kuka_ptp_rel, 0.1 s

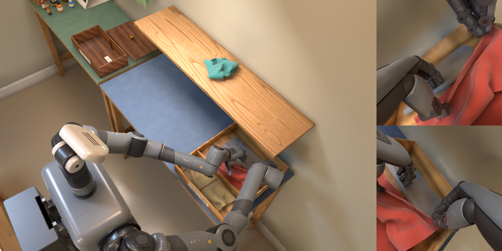R joints 57 31 -55 53 70 -45 -4, 748 -144 926, -3 4 -100, 86 52 0, 0, tips 16 43 124, 24 50 124, 6 50 126, -13 47 121. L joints 46 7 -55 51 0 -49 72, 716 -11 876, 17 -4 -99, -98 -5 -17, 44, tips 17 -16 123, 26 -77 125, 6 -77 124, -15 -77 121. Torso joints 759. Base. Camera 42 -456 2259, 36 44 -82, 82 -57 5

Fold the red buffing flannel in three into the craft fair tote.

L: PTP_REL {A1 -0.12, A2 0.20, A3 -0.05, A4 -0.03, A5 -0.50, A6 0.52, A7 0.34}
L: GRIP(44.6)
